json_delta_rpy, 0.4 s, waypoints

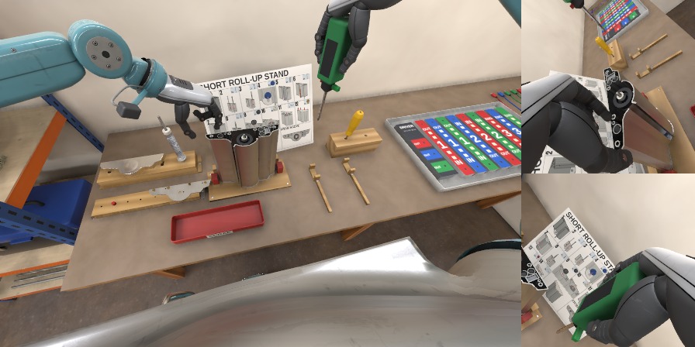R 471 -253 427, 0 0 -100, 95 31 0, 36, tips 14 20 124, 24 70 125, 7 71 125. L 486 33 293, 0 0 -100, -26 97 0, 29, tips 15 -16 124, 15 -77 125, 6 -43 75. Base. Camera 119 -17 624, 53 -13 -84, -24 -97 0

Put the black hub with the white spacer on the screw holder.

{"right": {"position": {"x": -0.4, "y": 0.1, "z": 1.1}, "grip": 0.22, "thumb": {"thumb_x": 4.0, "thumb_y": 31.0, "thumb_z": -9.0}, "index": {"index_x": -2.1, "index_y": -15.3, "index_z": -4.3}, "middle": {"middle_x": -1.1, "middle_y": -15.6, "middle_z": -5.3}}, "left": {"position": {"x": 2.2, "y": -72.0, "z": -13.5}, "rotation": {"roll": 0.0, "pitch": -0.3, "yaw": -13.4}, "grip": 0.30, "thumb": {"thumb_x": -0.1, "thumb_y": 0.6, "thumb_z": 0.0}, "index": {"index_x": 0.0, "index_y": -0.1, "index_z": 0.0}, "middle": {"middle_x": 0.0, "middle_y": 0.0, "middle_z": 0.1}}, "base": {"forward": 0.1, "left": 0.0, "turn_left": 0.0}}
